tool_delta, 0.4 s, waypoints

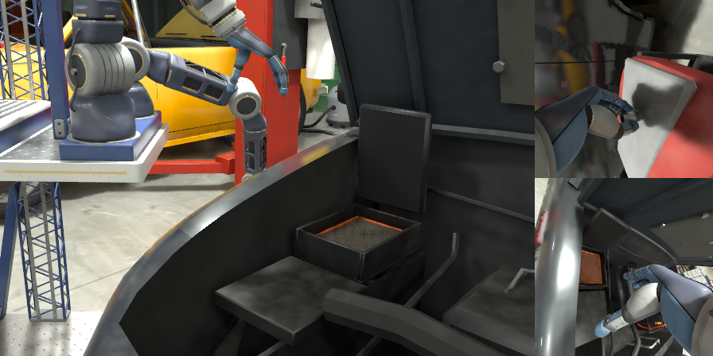R -17 139 1038, 0 100 0, 100 0 4, 81, tips 13 -10 103, 18 89 104, 3 90 105, -11 90 102. L 109 707 1737, 39 82 42, -68 -5 73, 13, tips 13 -27 104, 20 -54 105, 5 -51 105, -9 -36 47. Camera 1182, 1 29 96, 100 -3 0

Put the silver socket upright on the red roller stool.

R500500500 L502500503500500500487t500494499i500503499m500503499r500500501
